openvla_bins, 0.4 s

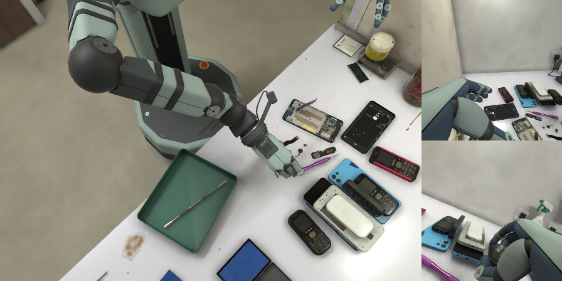R 197 61 751, 63 45 63, 33 58 -75, 12, tips 14 22 91, 15 57 92, 5 37 62, -9 34 56. L 321 -279 722, -34 87 35, -86 -44 25, 81, tips 13 10 103, 18 -89 104, 3 -89 105, -11 -90 102. Camera 803, -7 -41 -91

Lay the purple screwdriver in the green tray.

176 129 163 157 106 146 38 128 128 128 128 128 128 128 128 128 128 128 128 128 128 128 128 128 128 255 128 128 128 128 128 128 128 128 128 128 128 128
